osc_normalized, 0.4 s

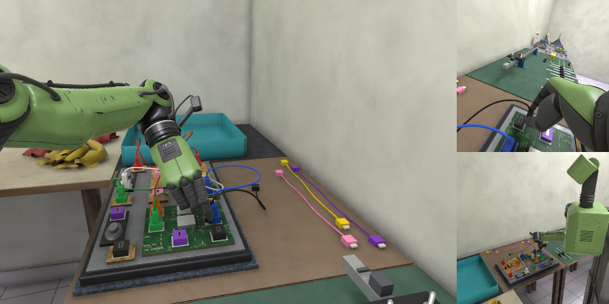R 291 -500 95, 21 -29 -93, -73 -68 4, 6, tips 15 32 124, 15 62 126, 7 45 63, -10 43 56. Base. Camera -98 -770 359, 82 47 -32, 49 -87 -1

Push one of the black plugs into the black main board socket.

[0.084, -0.094, -0.079, 0.017, 0.020, -0.011, 1.00, 0.000, 0.000, 0.000, 0.000, 0.000, 0.000, 0.000, 0.000, 0.000, 0.000, 0.000, 0.000, 0.000, 0.000, 0.000]
